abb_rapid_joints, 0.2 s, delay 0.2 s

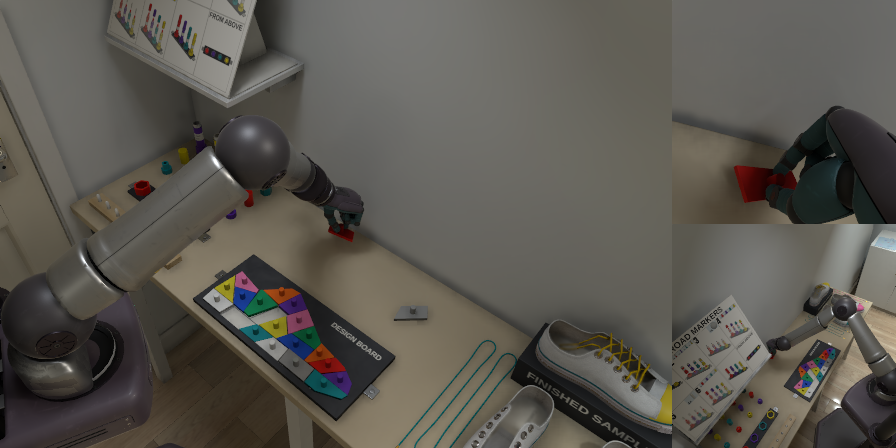R joints -2 62 37 87 80 -37 -84, 624 253 64, 0 0 -100, 100 5 0, 1, tips 15 35 124, 16 57 126, 7 44 69, -10 40 61, -21 39 56. Torso joints 726. Camera 208 -582 955, 31 65 -69, 90 -43 1
MoveAbsJ [-2.5,61.7,37.3,86.6,79.9,-37.2,-84.3], vmax, fine, tool0;
g_MoveTo 0.8;
Set_thumb [14.7,34.7,124.3];
Set_index [15.9,56.9,125.8];
Set_middle [6.6,44.0,68.9];
Set_ring [-9.6,39.8,61.0];
Set_little [-20.6,38.8,55.6];
Set_torso [726.4];

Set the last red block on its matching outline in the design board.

MoveAbsJ [-7.5,57.6,36.5,94.6,89.3,-58.5,-53.5], vmax, fine, tool0;
g_MoveTo 0.0;
Set_thumb [15.6,43.7,121.9];
Set_index [16.9,47.7,122.9];
Set_middle [6.6,44.0,65.7];
Set_ring [-9.5,40.3,58.3];
Set_little [-20.6,39.3,53.4];
